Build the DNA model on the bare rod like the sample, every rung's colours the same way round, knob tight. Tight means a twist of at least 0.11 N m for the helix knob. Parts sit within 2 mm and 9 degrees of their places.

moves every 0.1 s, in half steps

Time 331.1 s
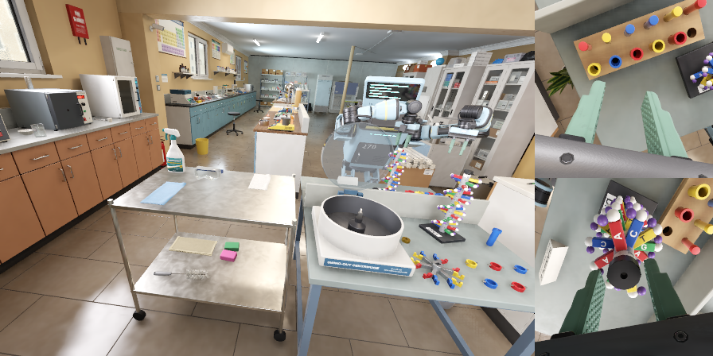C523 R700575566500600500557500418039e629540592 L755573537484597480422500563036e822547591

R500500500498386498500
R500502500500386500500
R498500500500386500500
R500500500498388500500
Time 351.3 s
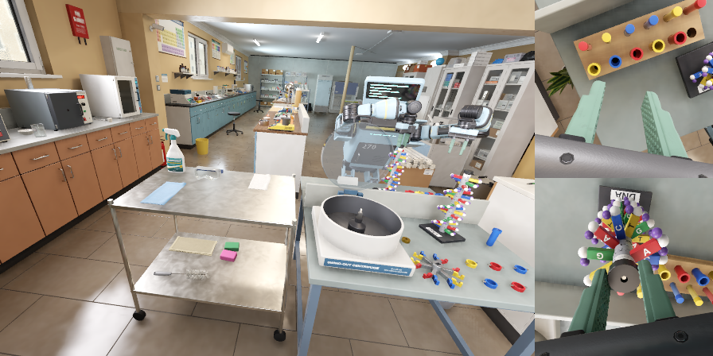C523 R700576567500600499596500529028e629537593 L755573537484597480422500563036e822547591

hold
hold
R500500500500500500516
hold
hold
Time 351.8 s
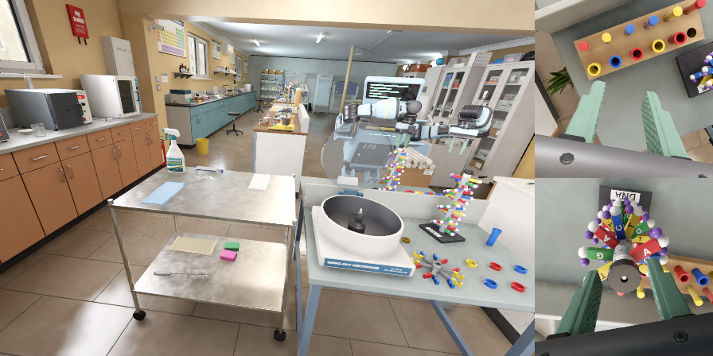C523 R700576567500600499596500529044e629537593 L755573537484597480422501563036e822547591

hold
R500490500500504500500
R500466500
R498446500502506500500
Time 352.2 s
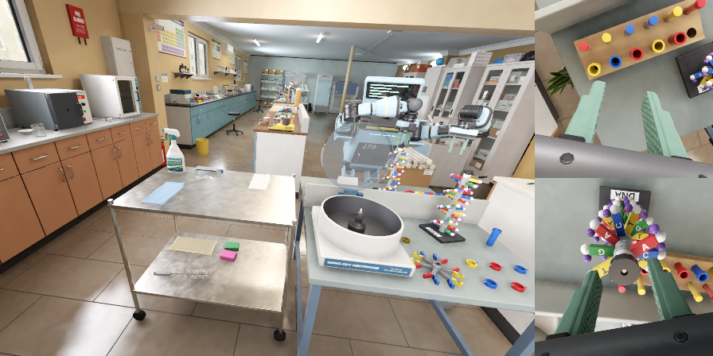C523 R700571567500600500596500527044e629535594 L755573537484597480422501563036e822547591

R494442503504510499500
R485452506506518501500
R471468512508534503500
R453484523512548502500
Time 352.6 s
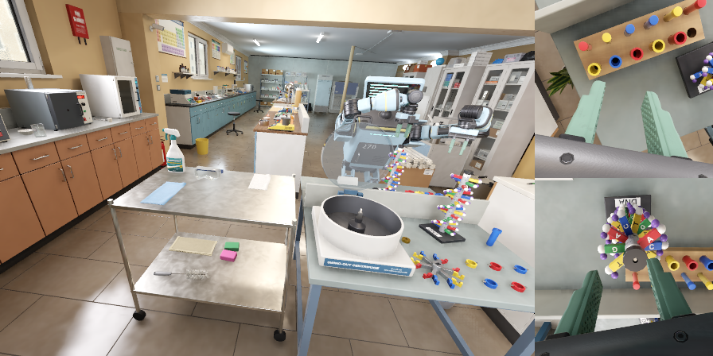C523 R696562569499600505600500508044e629531596 L755573537484597480422500563036e822547591

R430502538516554500500e429496524
R416516550518554498500
R405530559518548496500
R403546560516540496500
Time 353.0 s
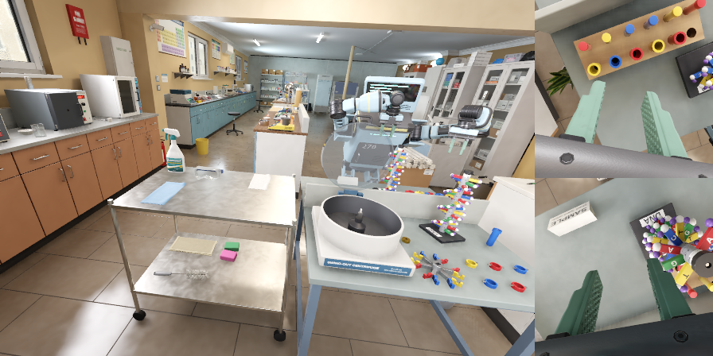C523 R680566578504599515597500474044e610533602 L755573537484597480422500563036e822547591

R404560553518538496500e388544554
R411570546519540493500e395548561
R415578540519544489500
R418584533518546487500
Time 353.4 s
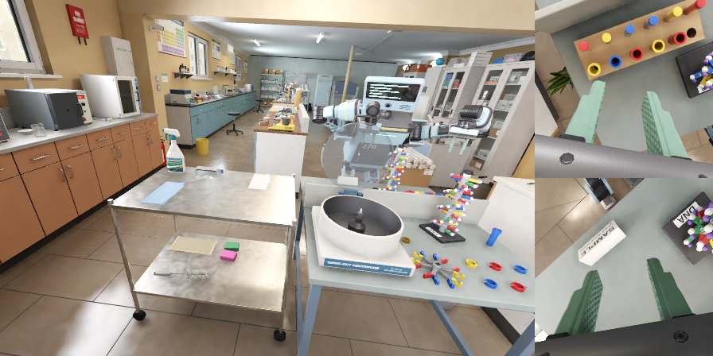C523 R658582589518595525582499443044e587544615 L755573537484597480422500563036e822547591

R421590527518548487500
R426588522516548486500
R434580519514544484500
R444566516510538486500e457542583
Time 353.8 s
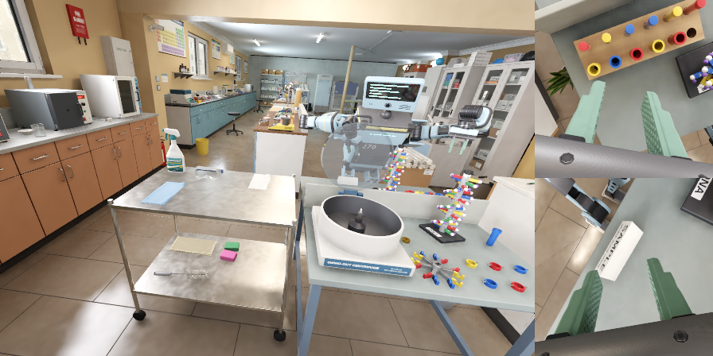C523 R643600594537589527558500418044e571559633 L755573537484597480422500563036e822547591

R457550510507528491500
R472534504505520493500
R486518502
hold
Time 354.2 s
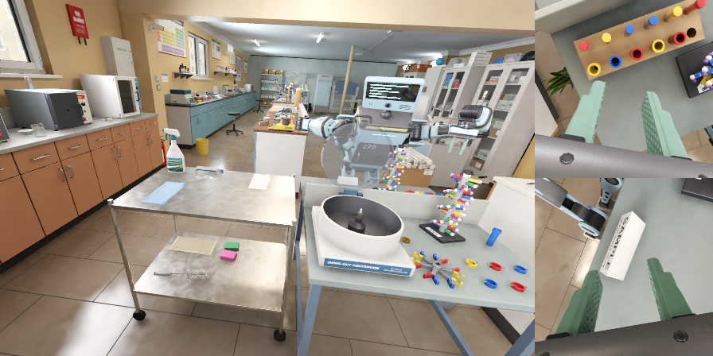C523 R638606595544586524547501412044e566563643 L755573537484597480422500563036e822547591

hold
hold
hold
hold
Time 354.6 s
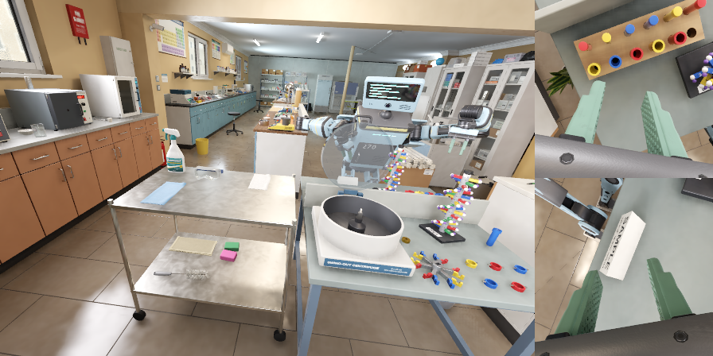C523 R638606595544587524548501412044e566563643 L755573537484597480422501563036e822547591

hold
hold
hold
hold
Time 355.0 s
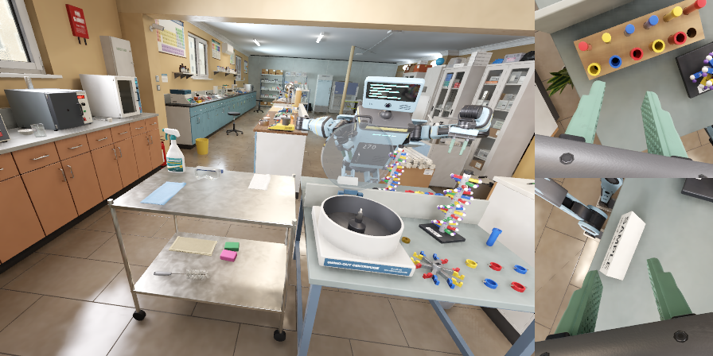C523 R638606595544587524548501412044e566563643 L755573537484597480422501563036e822547591

done
